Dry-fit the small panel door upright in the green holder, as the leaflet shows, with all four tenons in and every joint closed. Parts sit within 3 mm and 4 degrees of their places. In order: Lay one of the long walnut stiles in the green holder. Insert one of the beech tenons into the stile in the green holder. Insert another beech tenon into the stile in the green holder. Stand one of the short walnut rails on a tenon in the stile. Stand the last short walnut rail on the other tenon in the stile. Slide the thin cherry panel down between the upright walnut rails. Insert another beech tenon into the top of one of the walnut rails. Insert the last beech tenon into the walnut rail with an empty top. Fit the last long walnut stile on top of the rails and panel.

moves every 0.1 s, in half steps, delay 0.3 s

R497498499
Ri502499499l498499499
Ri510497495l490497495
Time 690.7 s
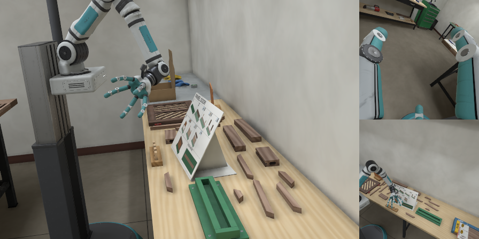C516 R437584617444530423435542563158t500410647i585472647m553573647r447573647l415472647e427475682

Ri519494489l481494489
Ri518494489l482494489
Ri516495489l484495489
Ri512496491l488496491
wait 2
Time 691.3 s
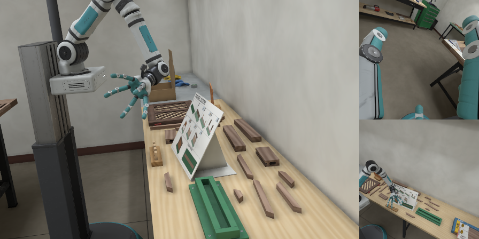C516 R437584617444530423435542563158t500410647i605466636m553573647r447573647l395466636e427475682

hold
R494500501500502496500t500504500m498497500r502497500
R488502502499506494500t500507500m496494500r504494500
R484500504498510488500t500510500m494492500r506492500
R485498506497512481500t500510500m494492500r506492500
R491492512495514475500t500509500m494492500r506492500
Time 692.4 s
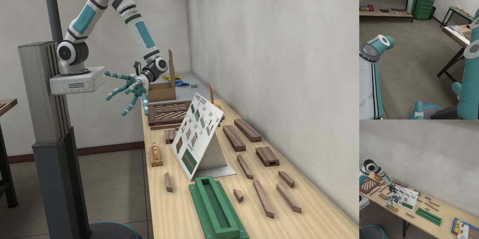C516 R435583621442540429456558569128t500427647i613463629m542558647r458558647l387463629e421469684

R532462533493510467500t500508500m493491500r507491500
R536458537493508467500t500508500m497496500r503496500
R538456540493508467500t500508500m497496500r503496500
R540454544495508466500t500508500
R542454547495508466500t500499500m499499500r501499500
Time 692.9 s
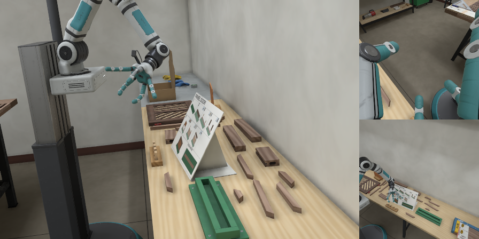C516 R444574630450552431482572567100t500437647i613463629m533545647r467545647l387463629e412462691

R543452549495508466500t500509498i499501501m493491498r507491498l501501501
R546450554497508465500t500501500i500500499m500499500r500499500l500500499
R549450560499508466500i500500499m500500499r500500499l500500499
R551450563500508468500t500501500m503504500r497504500
R553450567500508468500t500502500
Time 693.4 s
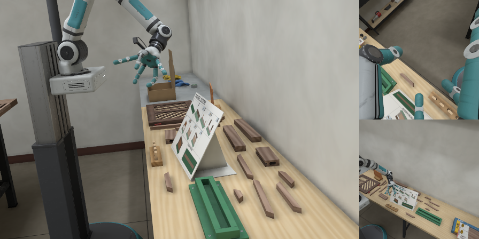C516 R456562643463562431511577563084t500446646i612464630m528539646r472539646l388464630e401456698

R552452569502508467500i500500501l500500501
R553454571503506469500
R554458573505508472500i500500501l500500501
R553460576508508473500
R553464576508508473500
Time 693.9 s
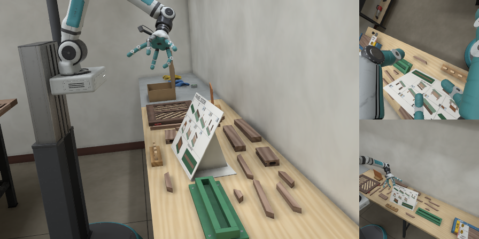C516 R472549661479571433539569561088t500448647i613463629m531542646r469542646l387463629e395454703

R552466574509508475500i501500499l499500499
R548472570509508479500
R541478557508506482500
R529484539508504486500i502499498l498499498
R515490524506502490500
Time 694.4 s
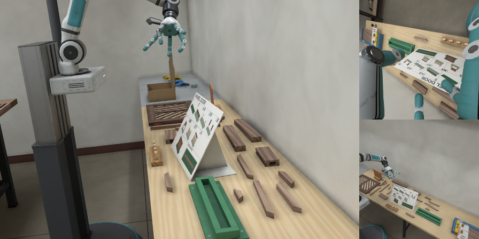C516 R486540681492578438557554561088t500448647i612464630m531542646r469542646l388464630e396454707

R505494509
Ri500500499l500500499
hold
hold
hold
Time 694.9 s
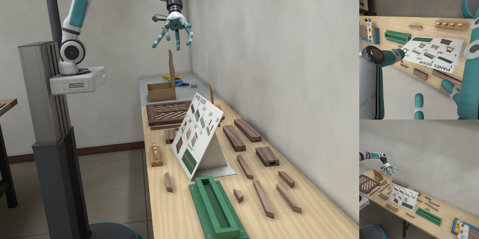C516 R493536692499582443565544562088t500448647i613463629m531542646r469542646l387463629e398455709

Ri500500501l500500501
R495498496
Ri500500501l500500501
R495498496
hold
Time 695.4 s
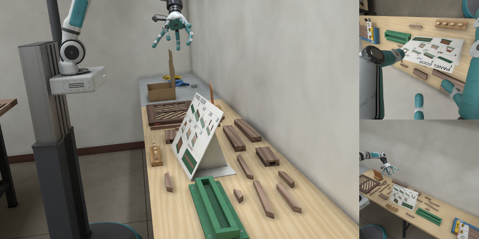C516 R493536691499582443565544562088t500448647i613463629m531542646r469542646l387463629e398455708

Ri501500499l499500499
hold
B501495500
Ri502499498l498499498 B503486500
B505475500
B507464500
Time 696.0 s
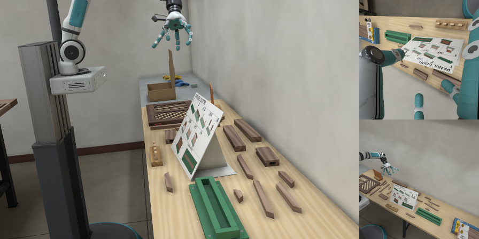C516 R493536691499582443565544562088t500448647i611464631m531542646r469542646l389464631e398455708

B509455500
B511447501
B512442501
B513438500
B514436500
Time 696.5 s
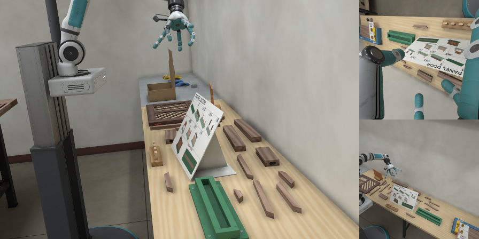C516 R497536673499582443565544562088t500448647i613463629m531542646r469542646l387463629e402455687

B514435500
B513436500
B512440500
B511445501
B510452501
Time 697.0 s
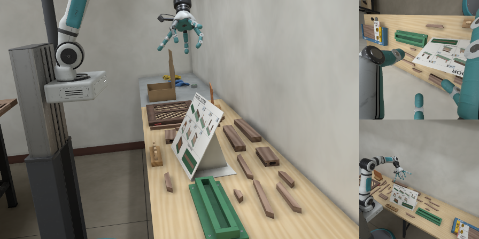C516 R504536639499582443565544562088t500448647i613463629m531542646r469542646l387463629e410455653

B508460500
B506470500
B504481500
B502491500
hold
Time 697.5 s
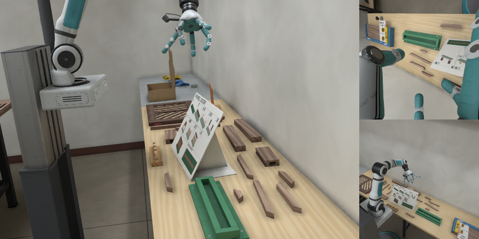C516 R510536612499582443565544562088t500448647i613463629m531542646r469542646l387463629e415455628

hold
hold
hold
R499498494
hold
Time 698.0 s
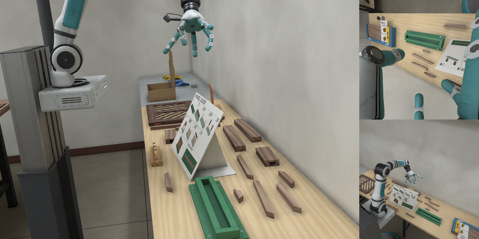C516 R510536609499582443565544562088t500448647i613463629m531542646r469542646l387463629e415455626

hold
hold
R496500497
R498510496e500512500
R498524496e500526500
R498536496e502538499
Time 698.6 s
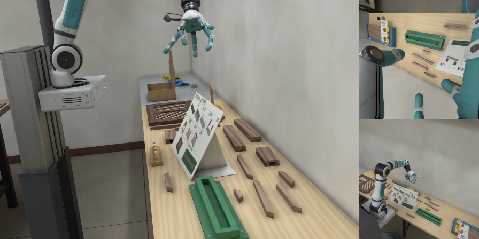C516 R511536609499582443565544562088t500448647i613463629m531542646r469542646l387463629e415455626

R496546497e503542501
R496550497e503544501
R496546497e503542501
R496538497e500540500
R498538496e500540500
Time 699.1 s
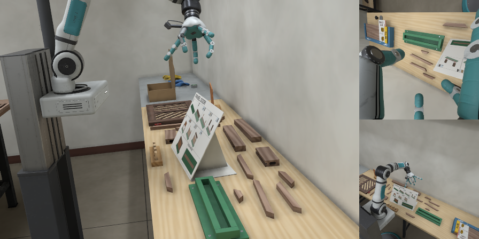C516 R511546609499582443565544562088t500448647i613463629m531542646r469542646l387463629e416465626

R499538498e500542500
R499538498e500542500
R496538497e500542500
R496538497e500542500
R496536497e500542500
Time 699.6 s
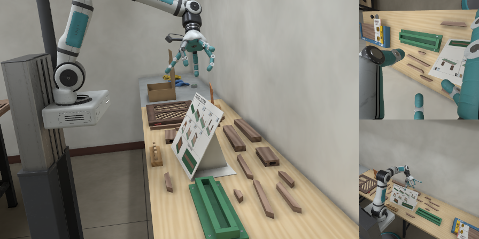C516 R511558609499582443565544562088t500448647i613463629m531542646r469542646l387463629e416476626

R499526498e497540499
R498512496
hold
R496498497
hold
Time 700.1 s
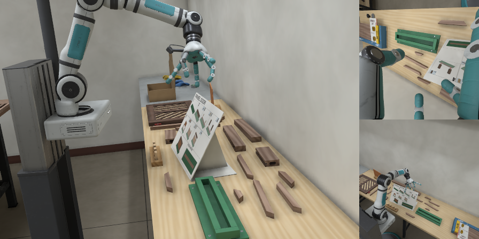C516 R511567609499582443565544562088t500448647i613463629m531542646r469542646l387463629e415486626

hold
R506498503503502496500
R517496511505504493500
R533500523508510489500
R548504533512514484500
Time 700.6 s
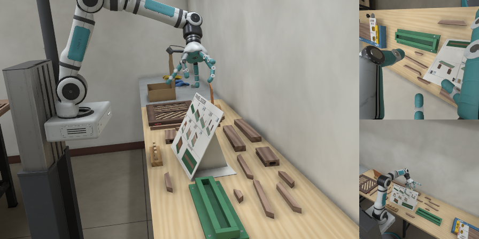C516 R511567609500582443566543562088t500448647i613463629m531542646r469542646l387463629e416486626

R561512544516516480500
R567520555519518476500
R565530560521520477500
R563538564522520479500
R559544566523520480500
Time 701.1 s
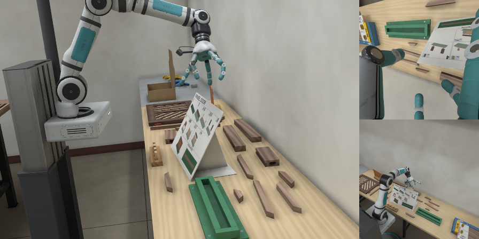C516 R526570620506588453579525556088t500448647i613463629m531542646r469542646l387463629e425490629

R556548568523520480500
R549552569524520482500
R544558567525520484500
R539562567525522484500
R534564566526522486500
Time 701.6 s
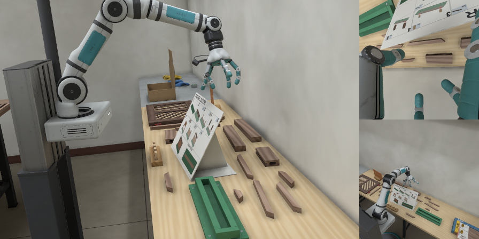C516 R542582640514594470591499542088t500448647i613463629m531542646r469542646l387463629e437498633

R529568564526522486500
R523570563527524487500
R518572561526524490500
R514576559525520491500
R510582556519516494500
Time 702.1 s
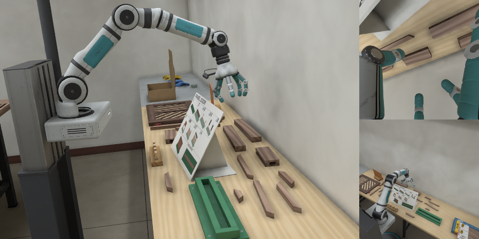C516 R552601659522597489596481519088t500448647i613463629m531542646r469542646l387463629e446506638

R505584554514510497500
R501588552509504500500
R498590547505498502500
R496584539501494502500
R494572531499494503500
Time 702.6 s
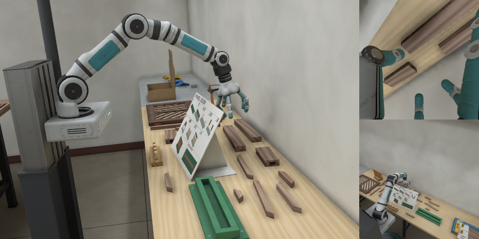C516 R555624675525597500597475502088t500448647i613463629m531542646r469542646l387463629e454517644

R492550518
R493530508501498502500
R496512502
R497502499
hold
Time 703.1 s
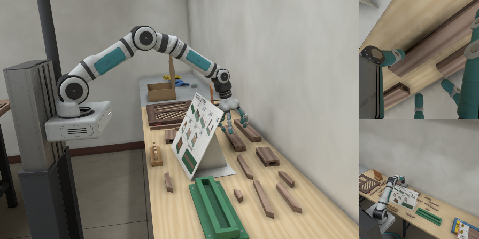C516 R554641683522597501597478506088t500448647i613463629m531542646r469542646l387463629e459527649

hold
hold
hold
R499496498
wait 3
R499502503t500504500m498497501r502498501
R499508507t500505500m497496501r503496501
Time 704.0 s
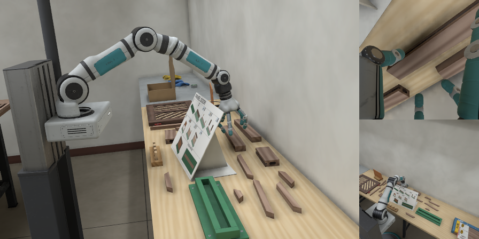C516 R554641683522598501597478506088t500448647i613463629m531542646r469542646l387463629e459528649

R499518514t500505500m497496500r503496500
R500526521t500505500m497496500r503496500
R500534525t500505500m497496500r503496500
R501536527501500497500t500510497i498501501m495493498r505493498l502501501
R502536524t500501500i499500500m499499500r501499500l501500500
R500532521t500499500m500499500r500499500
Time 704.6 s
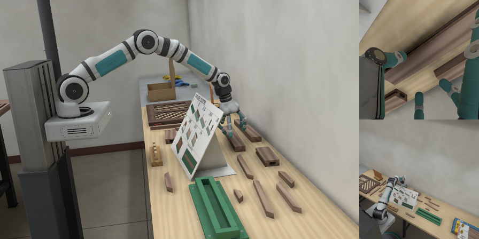C516 R555646687522598501597478506077t500454647i613463629m527538647r473538647l387463629e461533652

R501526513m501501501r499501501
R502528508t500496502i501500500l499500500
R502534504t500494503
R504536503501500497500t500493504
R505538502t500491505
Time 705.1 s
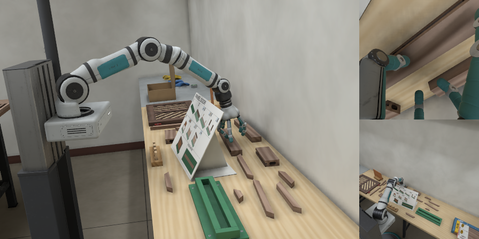C516 R555653692523597501597477506067t500461644i612463629m525535646r475535646l388463629e462539655

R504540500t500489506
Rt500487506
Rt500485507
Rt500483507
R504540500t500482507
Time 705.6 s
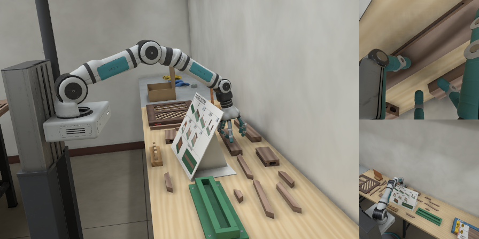C516 R555654693520598502598480507065t500464643i613463629m526535647r474535647l387463629e463542655

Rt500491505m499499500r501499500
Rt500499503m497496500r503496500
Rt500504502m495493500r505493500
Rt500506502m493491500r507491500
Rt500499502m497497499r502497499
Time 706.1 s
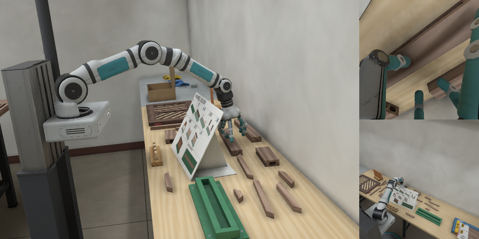C516 R556653693519598502598480507066t500463645i613463629m525534647r475535647l387463629e463543655

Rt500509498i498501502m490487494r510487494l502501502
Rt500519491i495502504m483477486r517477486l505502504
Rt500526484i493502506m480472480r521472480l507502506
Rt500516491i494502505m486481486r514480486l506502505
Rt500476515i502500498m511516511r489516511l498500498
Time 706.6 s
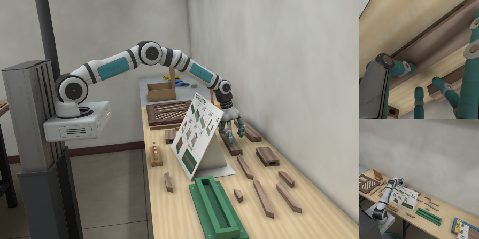C516 R556656694521598502598479507033t500481638i612464630m516522644r484522644l388464630e463543656

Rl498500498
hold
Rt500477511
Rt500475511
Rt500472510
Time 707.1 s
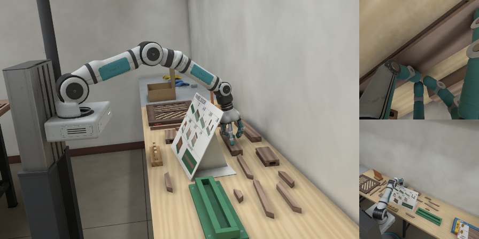C516 R557657693523597502597477506019t500489636i612464630m512516643r488516643l388464630e463543656

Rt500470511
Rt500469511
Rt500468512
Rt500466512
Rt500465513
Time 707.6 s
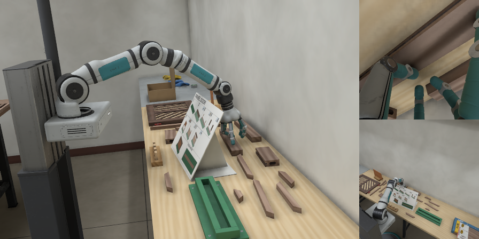C516 R558656693524597502597476506034t500483637i613464629m517524646r483524647l387463629e463543655

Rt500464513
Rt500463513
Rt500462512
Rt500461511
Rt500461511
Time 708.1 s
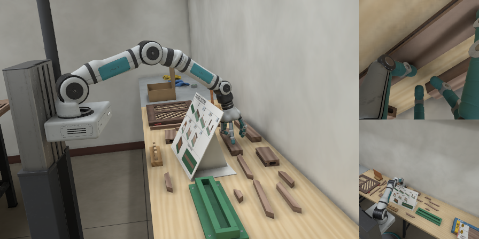C516 R558655694524597502597476506037t500479640i613464629m517524646r483524647l387463629e463542655

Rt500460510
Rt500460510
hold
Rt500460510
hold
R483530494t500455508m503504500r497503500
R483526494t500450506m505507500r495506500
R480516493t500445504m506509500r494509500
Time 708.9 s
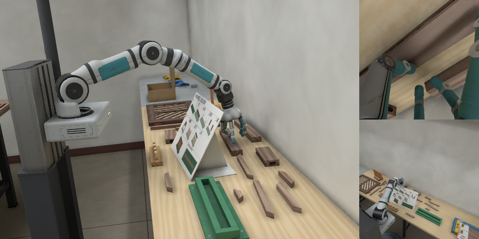C516 R558654694524597502597476506039t500477642i613464629m517524646r483524647l387463629e463543655

R477506492500500500500t500446502m507509500r493510500
R469498494501500497500t500451499m507509500r493510500
R459488495t500458497m507510500r493510500
R452478497t500488498r495507500
R452462499499500498500t500522502
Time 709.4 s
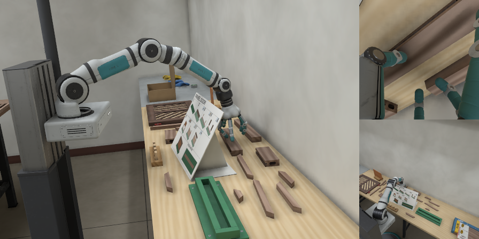C516 R555652693523597502597477506085t500435647i613464629m525535647r475535647l387463629e461538655

R456470499497500504500t500530503
R470480499t500524501m501501500
R483490498497500504500
R492496498
hold
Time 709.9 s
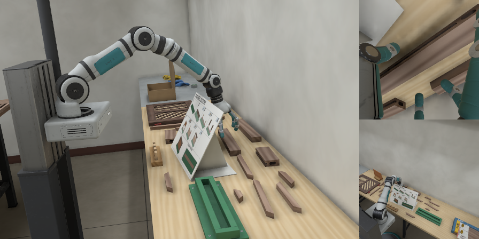C516 R544646694523597501597477507090t500443647i613464629m530542646r470542647l387463629e455526655

hold
hold
R499502503t500503500m498497500r502497500
R500508509t500505500m497496500r503496500
R502518517t500505500r503496500
R506524524502502499500t500505500m497496500r503496500
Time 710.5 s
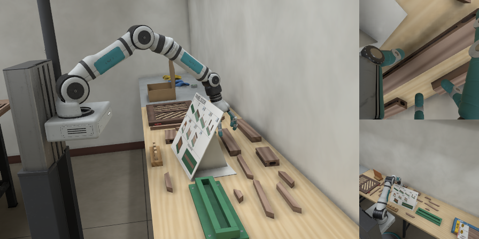C516 R544646694522598500597478507087t500448647i613464629m530541646r470541647l387463629e455526655

R507530530t500505500m497496500r503496500
R506532528502500499500t500505499i499500501m498497499r502496499l501500501
R506530519t500515496i497501503m492489497r508488497l504501504
R505524513502500499500t500502500i500500501m499499500r501499500l500500501
R503518505t500497501m501501501r499502501
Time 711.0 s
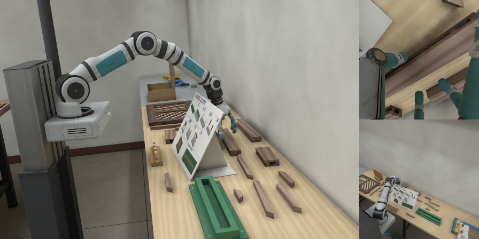C516 R546653701522598501597478506072t500456646i613464629m526536646r474535646l387463629e458534659

R503514501t500493502
R502508499
R499504498i501499498l498499498
Ri502499498
hold
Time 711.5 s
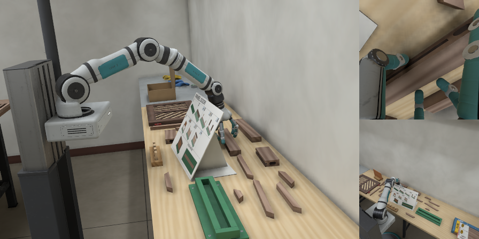C516 R547659703522598501597478506069t500457646i611464631m525534646r475534647l389464631e459540661

Ri503499497l500500499
Ri501500499
Rt500501500m499499500r501499500
Rt500505500i501500499m497496500r503496500
Rt500508500m495493500r505493500l499500500
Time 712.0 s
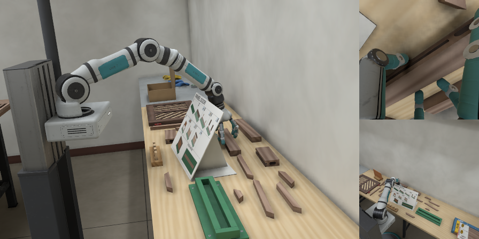C516 R547659703522598501597478506069t500457646i612464630m525534647r475535647l388464630e459540661

Rt500510500m494491500r507491500
Rt500504499m498497499r503496499
Rt500516493i499500500m491488494r509487494l504501504
Rt500531482i497501502m483477485r516477485l506502505
Rt500538475i495502504m480471480r520471479l507502506
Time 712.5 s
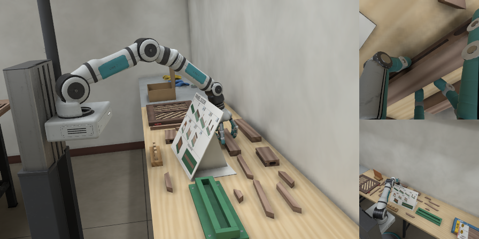C516 R547659703522598501597478506055t500465647i611464631m521529647r480529647l387463629e459540661

Ri495502504m484472482r516472481l506502505
Rt500538475i496502503m487471483r513471483l506502505
Rm489470484r511470484l506503505
R499496498i499502501m490469483l506503505
Ri500501500m491468483r511469483l506503505
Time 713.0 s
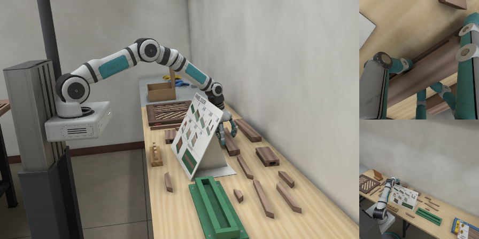C516 R547659703522598502597478506045t500468644i602466638m513527644r486527644l394465635e460540661

hold
R496490497t500536476i500502500m492468483r509468482l504503503
R496484497
R499474498
R499466498m493467483r508468483
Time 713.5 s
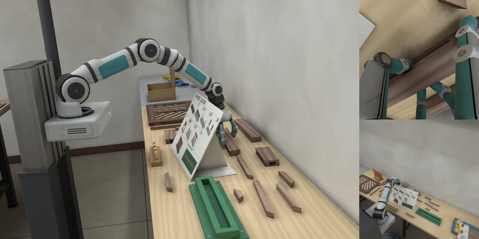C516 R547659703522598501597478506045t500468644i599466640m514527644r486527644l399465638e459540661

R498454496
R499446494m494467483r506467483
R505438484498502501500
R510428472498506501500m495467483r505467483
R515416460498508501500
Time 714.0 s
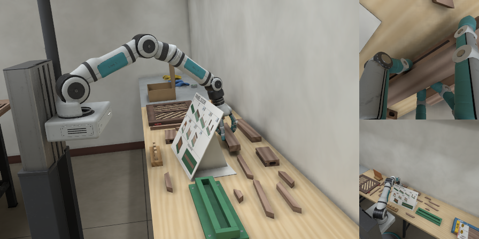C516 R547651702522598502597478506046t500468644i598465641m514527644r486527644l401465640e458535660

R518410449496510502500m496467483r505467483
R519406444496512502500m497466484r504467484
R518404442496512502500
R512402443496510502500
R504402441496510502500m498466484r503467484
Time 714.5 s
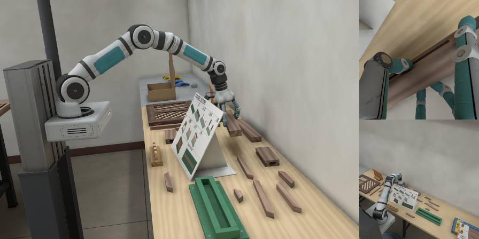C516 R552628691521598499598479499046t500468644i598465641m514527644r486527645l402465640e455523652

R491402443496510505500
R478404444496510505500m499466484r501466484
R463406450497510506500
R451410452499508507500m500466484r500466484
R442414457504508507500
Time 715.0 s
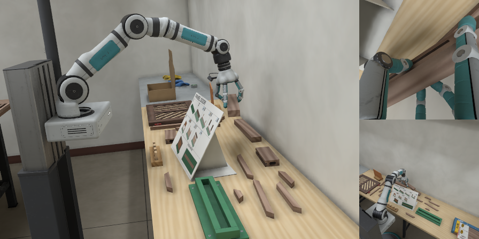C516 R552602676518598495598482490046t500468644i598465641m515527645r485527645l402465640e449511644

R437420460509510509500t500537475m501465484r500466484
R436428462516514507500
R437436464521516509500m502465484r499466484
R441444464525518509500
R447452465529520507500m503465484r498466484
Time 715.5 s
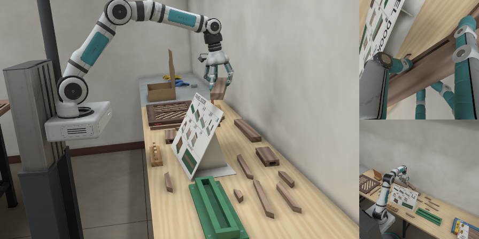C516 R537581665511599500597489479046t500468644i598465641m515527645r485527645l402465640e434496635

R453458464530522504500
R458462461530522504500
R463466458528522505500r497465484
R469470456527524503500
R475474454526526502500
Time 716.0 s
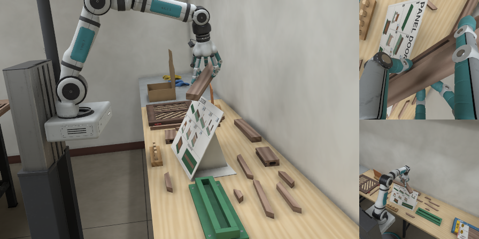C516 R523568656509596525592502460046t500468644i598465641m515527645r485526645l402465640e419487625

R480478452526526502500
R485482449526526502500
R489484447523528501500
R491486446522528499500
R492490445521528497500
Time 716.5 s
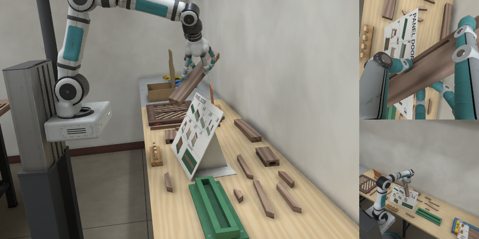C516 R517562645516587546580517442046t500468644i598465641m515527645r485526645l402465640e408483619

R496494443521530497500
R499496441520530498500
R501498440519530497500
R502500442519532497500
R501502440519532497500
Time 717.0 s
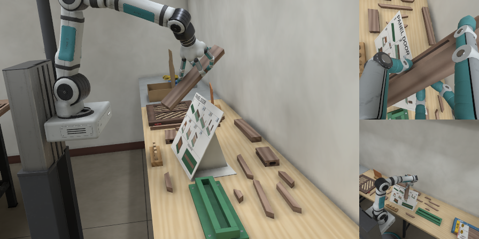C516 R517560632531577556563528428046t500468644i598465641m515527645r485526645l402465640e403482617

R503504439516532496500
R504506436516532496500
R504508436516532496500
R504512436517534498500
R504516436517534498500
